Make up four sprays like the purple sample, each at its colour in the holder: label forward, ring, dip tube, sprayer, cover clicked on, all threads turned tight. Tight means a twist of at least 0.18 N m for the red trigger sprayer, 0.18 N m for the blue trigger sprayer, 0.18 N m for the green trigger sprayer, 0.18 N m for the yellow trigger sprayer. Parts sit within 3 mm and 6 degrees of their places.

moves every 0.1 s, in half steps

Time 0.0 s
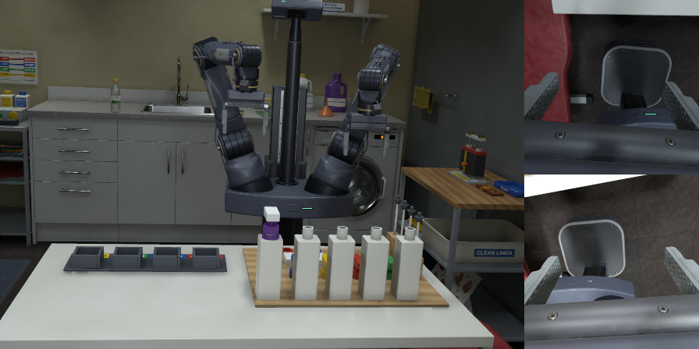C513 R492580722500600500400500497110e458523793 L586594727500600500400500497110e610522801

R500498502 L500498502
R500494502 L500494502
R500480502e500482500 L500480502e500482500
R500462502e500464500 L500462502e500464500
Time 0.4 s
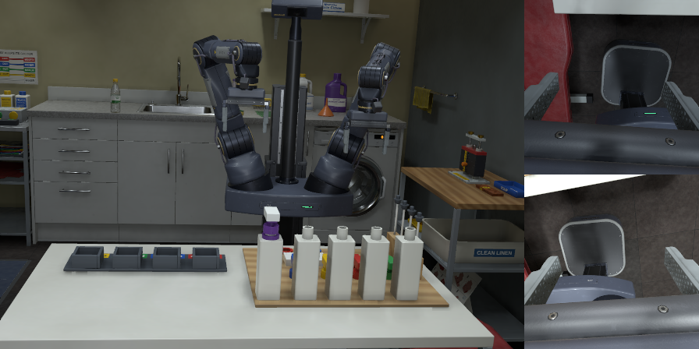C513 R492578722500600500400500497110e458521792 L586592727500600500400500497110e610520801

R500452502e500456500 L500452502e500456500
R498450504e500458500 L500450502e500458500
R498454502e500460500 L500454502e500460500
R500462502e500460498 L498462502e500460500
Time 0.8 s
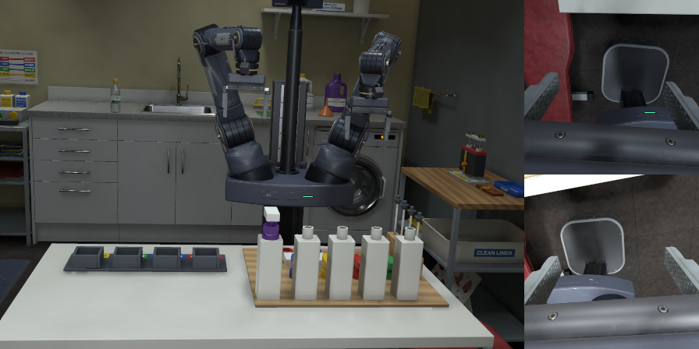C513 R492566722500600500400500498110e458512793 L586580727500600500400500497110e610511801

R500478502e500464498 L498478502e500464498
R500490502 L500490502
hold
hold
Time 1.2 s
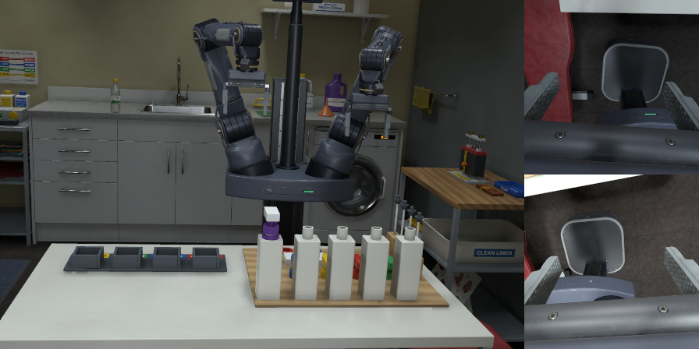C513 R492565722500600500400500498110e458507792 L586579727500600500400500497110e610506801

hold
hold
B501499499
B506494494
B512485487
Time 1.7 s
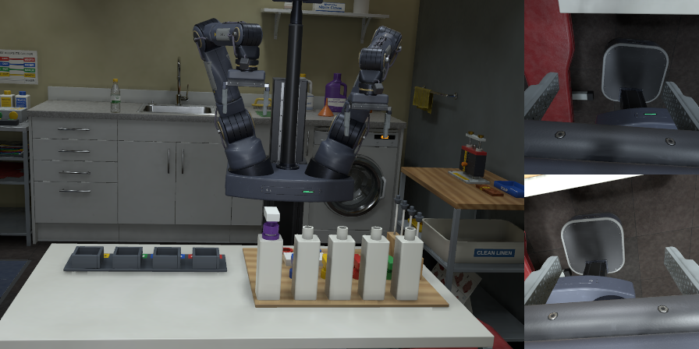C513 R491564722500600500400500498110e457507792 L585578727500600500400500498110e608506800

B519477479
B525470472
B531463467
B535458462
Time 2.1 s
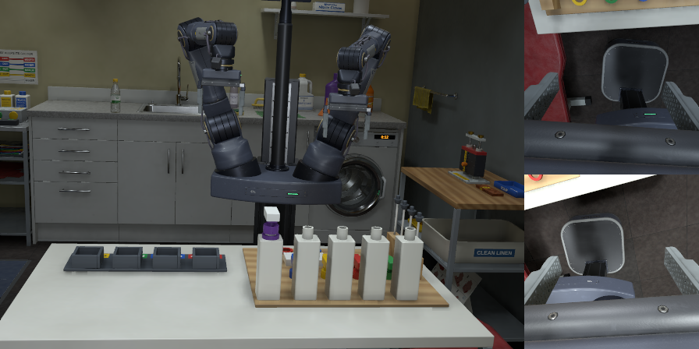C513 R470565714500600500400500506110e442507788 L564578712500600500400500506110e594506783

B538453458
B540451455
B541448454
B542448453
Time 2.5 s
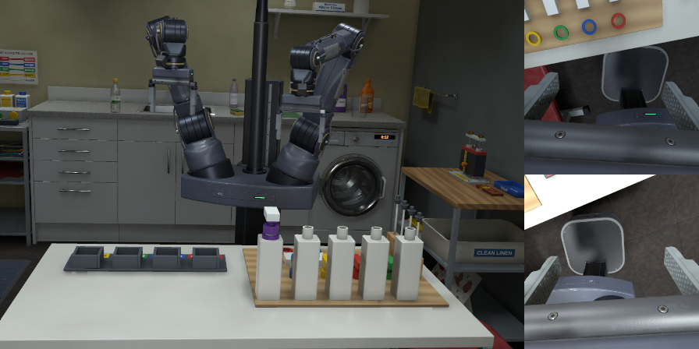C513 R434565706500600500402500520110e416507783 L527579691500600500402500519110e566506758

B541449454
B540451455
B538453458
B534459462
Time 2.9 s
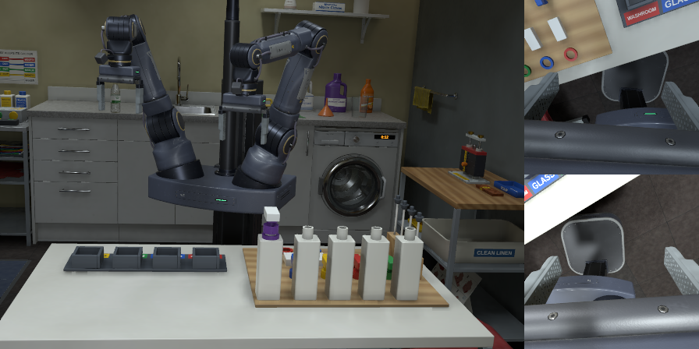C513 R397565704500600500405500533110e390507782 L487578676500600500405500533110e535506737

B529465468
B523472474
B517479481
B511487488
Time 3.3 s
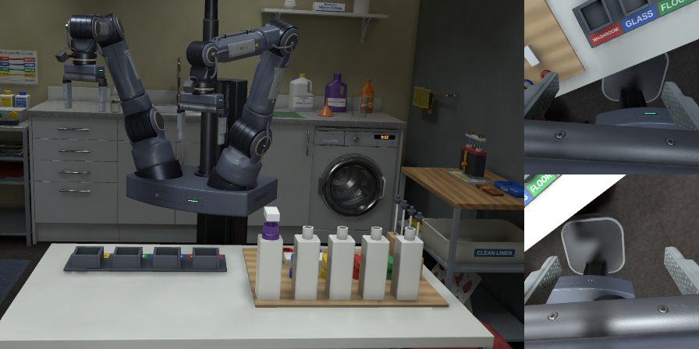C513 R374565705500600500409500540110e374507783 L462578670500600500408500540110e515506726

hold
hold
hold
hold
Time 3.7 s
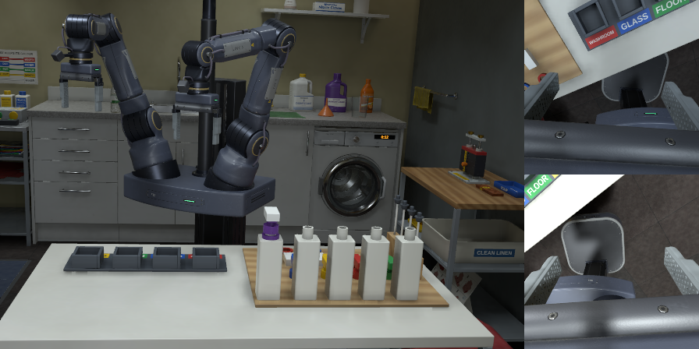C513 R373564705500600500409500541110e372507783 L460578669500600500409500541110e513506725

hold
hold
hold
hold
E508499
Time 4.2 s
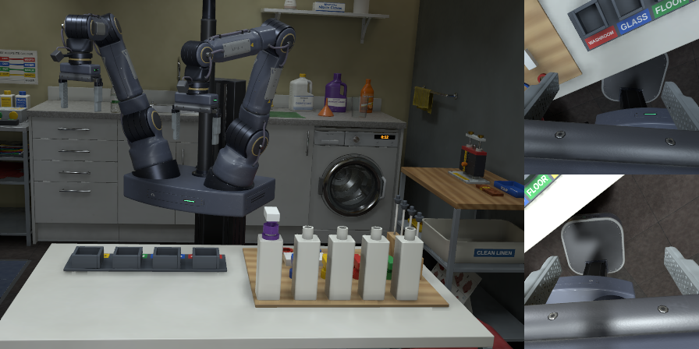C513 R373565705500600500409500541110e372507783 L460578669500600500409500541110e513506725

E532498
E565495
E596493
E614492
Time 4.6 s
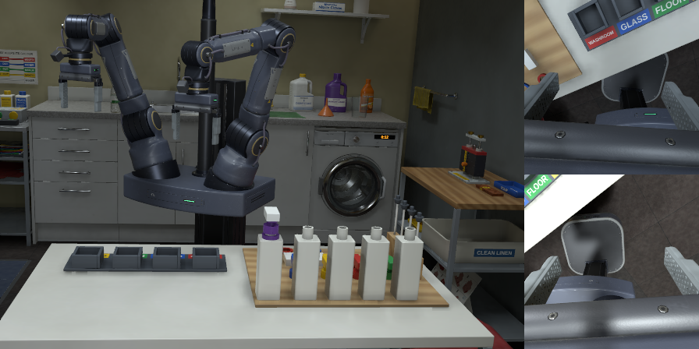C513 R373565705500600500409500541110e372507783 L460578669500600500409500541110e513506725

E615492
E595493
E561495
hold
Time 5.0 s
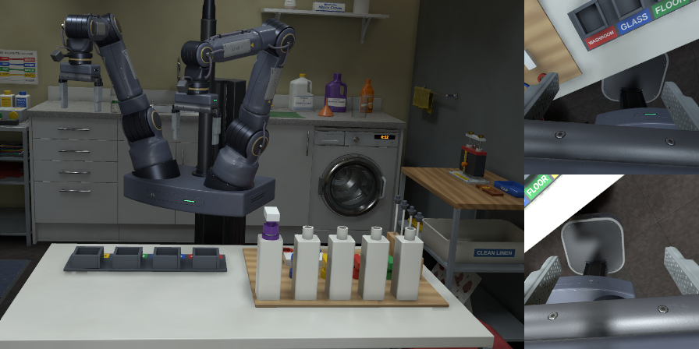C513 R373565705500600500409500541110e372507783 L460578669500600500409500541110e513506725

hold
hold
hold
hold
hold
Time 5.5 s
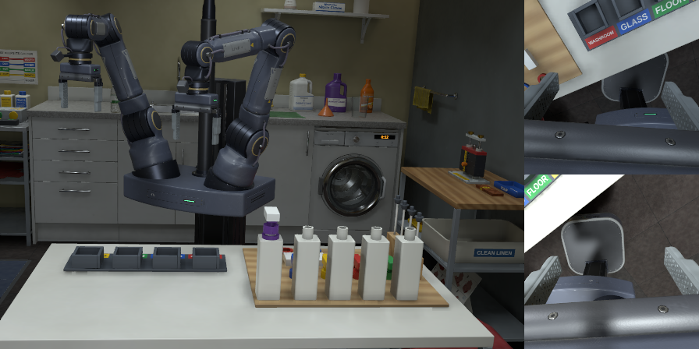C513 R373565705500600500409500541110e372507783 L460578669500600500409500541110e513506725

R499500504 L522506494500500500460
R498502508 L546512485
R499504514 L571520474498498500500
R498506520 L588526467496494501500
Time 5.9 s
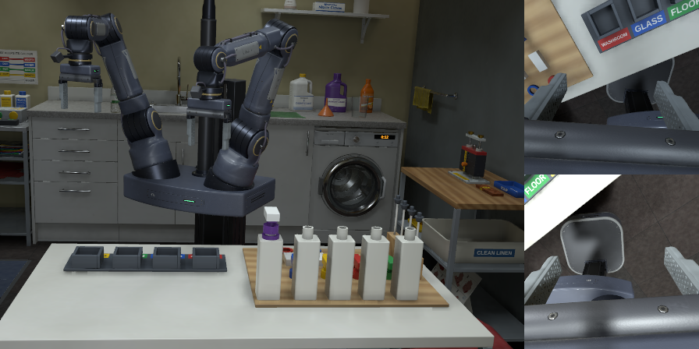C513 R372565706500600500409500541110e372507785 L471582664500600500408500540086e515507727

R495506525 L602530462493490503500
R494508529 L613532458489486502500
R494510531 L615532456487482502500
R491512535 L616532454485480501500
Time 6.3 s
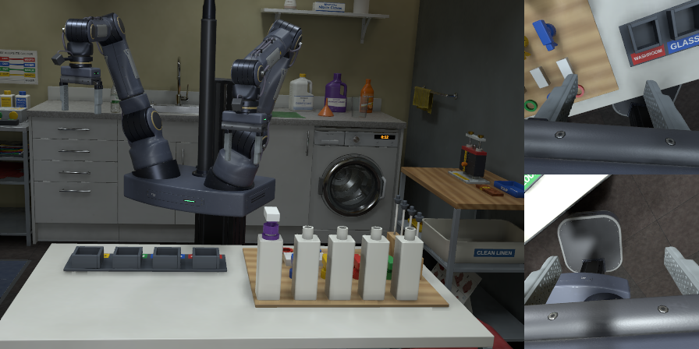C513 R371567712500600500409500541110e373507790 L492588656498600493405501531070e519507730

R490514539 L616534452484478501500
R490514541 L616534452482476500500
R490514541 L614532454481474502500
R490514541 L614532454483474503500
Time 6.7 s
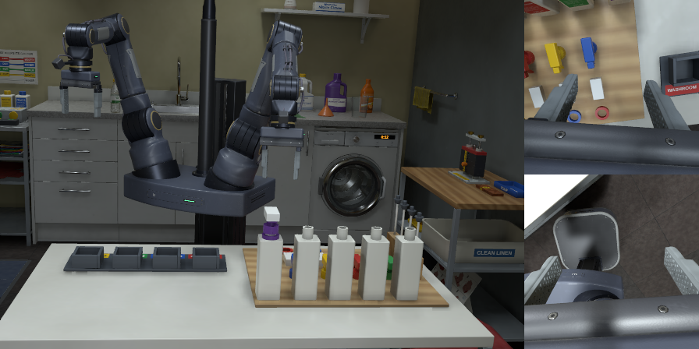C513 R369571720500600500409500541110e375507798 L518596645499598481401502513070e519507729

R490514541 L616532452483476503500
R490514541 L618534451484478501500
R490512539 L616532452485480501500
R490512537 L616532452487484502500
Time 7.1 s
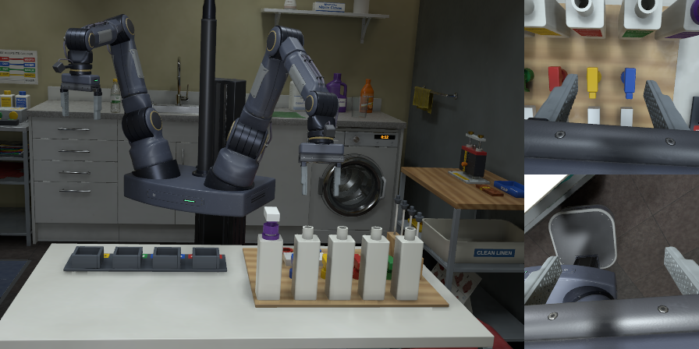C513 R366574729500600500409500541110e378507805 L547605634502595469400501495070e519511717

R491512533 L614532454490488500500
R494510531 L609532457494492501500
R494508527 L595528462
R496506522 L576522469
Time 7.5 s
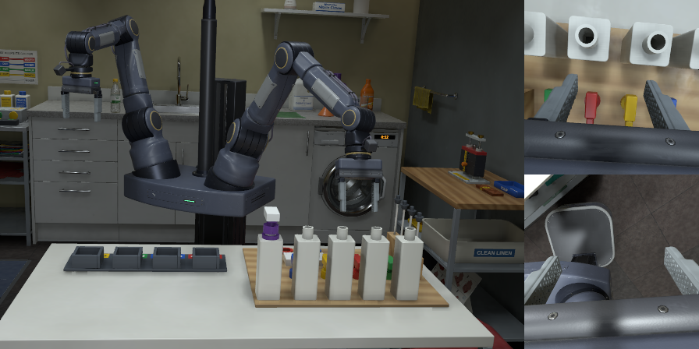C513 R365576735500600500409500541110e381508811 L569611625503594467401500490070e525520703

R495504515 L556516477
R496502511 L535510487
R496502507 L517502495
hold
